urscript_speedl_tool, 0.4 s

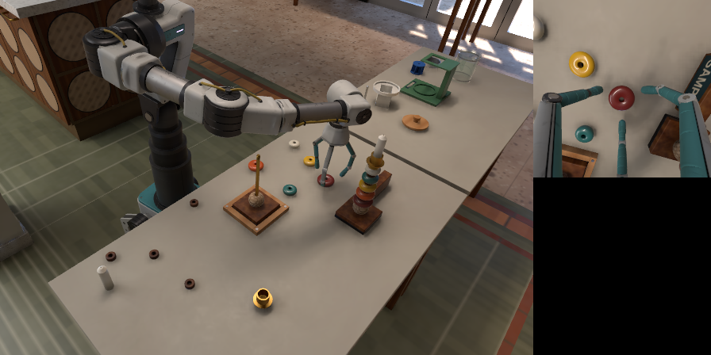R 240 828 918, 0 100 0, 60 0 -80, 83, tips 0 -48 199, 41 24 199, -41 24 199. Base. Camera 864, 3 68 73, 100 -5 0

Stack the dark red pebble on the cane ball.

speedl(in_tool([-0.003, 0.000, 0.025, 0.00, 0.00, 0.00]), a=5)
rq_move(148)
set_thumb([0.000, 0.013, 0.000])
set_index([-0.010, -0.008, 0.000])
set_middle([0.011, -0.008, 0.000])
set_base([0.000, 0.000, 0.000])
